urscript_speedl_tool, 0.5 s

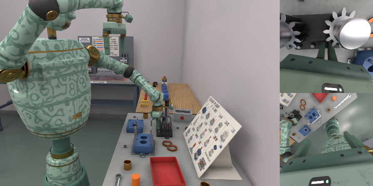R -108 70 898, 0 100 0, -46 0 -89, 110. L 128 586 1193, 10 99 -3, -34 1 -94, 10. Base. Camera 621, 0 28 96, 100 0 0

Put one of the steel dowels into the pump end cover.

speedl(in_tool([0.000, 0.000, 0.000, 0.00, 0.00, 0.00]), a=5) # right
rq_move(0) # right
speedl(in_tool([-0.004, 0.063, -0.165, -0.04, 0.00, 0.30]), a=5) # left
rq_move(255) # left
set_base([0.000, 0.000, 0.000])
